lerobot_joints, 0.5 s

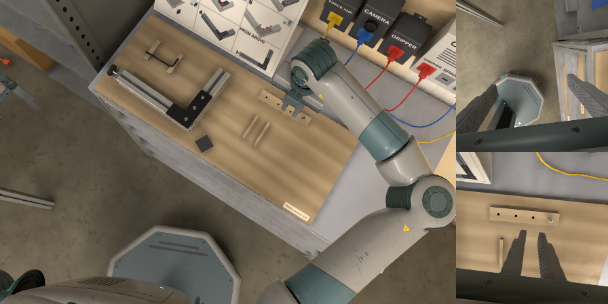R joints 88 50 -79 102 -90 99 -101, 607 -303 941, 0 0 -100, -45 -89 0, 22. L joints 90 64 -62 131 -71 111 -45, 421 331 1040, 0 0 -100, 91 -42 0, 128. Torso joints 638. Base. Camera 240 -182 1867, 24 2 -97, 15 -99 1
{"right_j1.pos": 88.0, "right_j2.pos": 49.6, "right_j3.pos": -79.5, "right_j4.pos": 101.7, "right_j5.pos": -89.6, "right_j6.pos": 99.0, "right_j7.pos": -101.2, "right_grip.pos": 17, "left_j1.pos": 90.2, "left_j2.pos": 64.0, "left_j3.pos": -61.8, "left_j4.pos": 130.6, "left_j5.pos": -70.6, "left_j6.pos": 111.1, "left_j7.pos": -44.9, "left_grip.pos": 100, "t1.pos": 637.8, "forward.pos": 0.0, "left.pos": 0.0, "turn_left.pos": 0.0}

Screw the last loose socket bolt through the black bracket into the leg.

{"right_j1.pos": 84.8, "right_j2.pos": 53.6, "right_j3.pos": -79.7, "right_j4.pos": 99.6, "right_j5.pos": -92.4, "right_j6.pos": 96.6, "right_j7.pos": -151.8, "right_grip.pos": 17, "left_j1.pos": 90.3, "left_j2.pos": 64.0, "left_j3.pos": -61.8, "left_j4.pos": 130.4, "left_j5.pos": -70.5, "left_j6.pos": 111.2, "left_j7.pos": -44.9, "left_grip.pos": 100, "t1.pos": 637.3, "forward.pos": -0.2, "left.pos": 0.2, "turn_left.pos": 0.0}
